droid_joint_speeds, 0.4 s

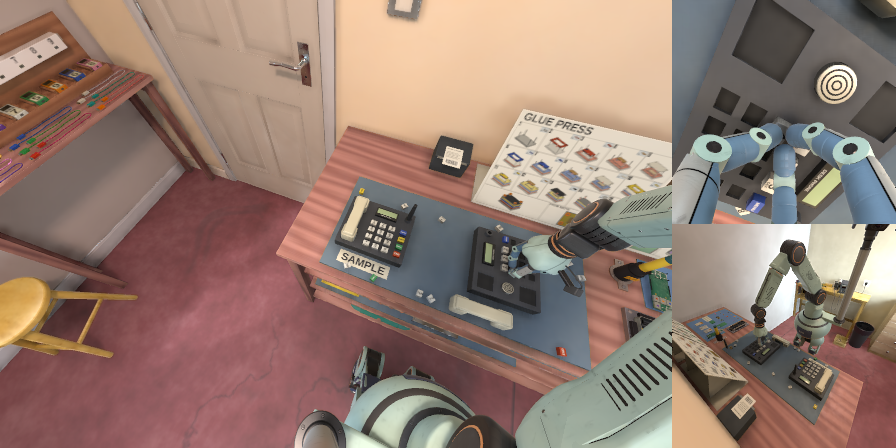R joints 18 30 112 5 31 -115, 420 -142 866, 0 1 -100, -5 100 1, 6, tips 0 -10 147, 8 6 147, -10 6 147. Torso joints 276. Base. Camera 33 235 1508, 44 18 -88, 38 -92 0

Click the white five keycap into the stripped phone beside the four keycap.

[-0.13, -0.18, 0.26, -0.02, -0.09, 0.17, 0.76, 0.000, -0.041, 0.006, 0.044, 0.026, 0.006, -0.037, 0.022, 0.008, 0.000, 0.000, 0.000, 0.000]
